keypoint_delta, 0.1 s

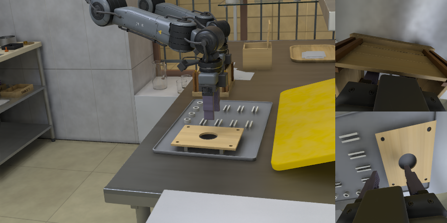R 99 436 1179, 0 100 0, -32 0 -95, 62. L 175 492 1651, 0 100 0, -28 0 -96, 45. Base. Camera 523, -2 34 94, 100 7 0

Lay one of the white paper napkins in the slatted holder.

R500500500 L499502502498500495501500504 B500500500
